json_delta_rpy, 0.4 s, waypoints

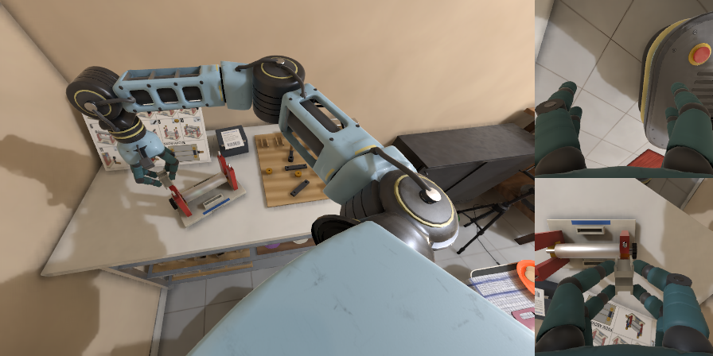R 521 -63 984, -1 -2 -100, 12 99 -2, 18, tips 19 -17 130, 19 17 131, -19 17 131, -19 -17 131. L 92 291 373, 0 0 -100, 0 -100 0, 112, tips 19 66 131, 19 -66 131, -19 -66 131, -19 66 131. Base. Head -44 52. Camera 107 -51 1355, 44 -44 -78, -70 -72 0

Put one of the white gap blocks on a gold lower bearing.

{"right": {"position": {"x": 0.4, "y": 5.6, "z": -21.6}, "rotation": {"roll": 0.4, "pitch": -0.3, "yaw": -0.6}, "grip": 0.03, "thumb": {"thumb_x": 0.0, "thumb_y": 8.1, "thumb_z": -3.0}, "index": {"index_x": 0.0, "index_y": -13.8, "index_z": -5.3}, "middle": {"middle_x": 0.0, "middle_y": -12.9, "middle_z": -4.5}, "ring": {"ring_x": 0.0, "ring_y": 12.0, "ring_z": -4.4}}, "left": {"position": {"x": 0.1, "y": -0.5, "z": 0.3}, "rotation": {"roll": 0.1, "pitch": 0.0, "yaw": 0.0}}, "base": {"forward": -0.1, "left": 0.1, "turn_left": 0.0}}
